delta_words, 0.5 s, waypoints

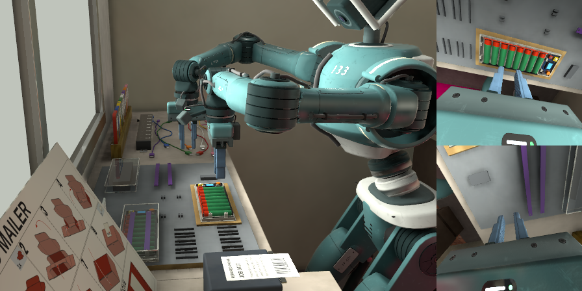R -87 396 1413, 0 100 0, -99 1 -10, 20. L 3 382 1129, 0 100 0, -11 0 99, 24. Base. Camera 485, 0 27 96, 100 0 0

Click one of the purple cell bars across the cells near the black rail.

R left 47 down 41 near 61 tipaway 0 L right 25 up 16 near 131 tipaway 0
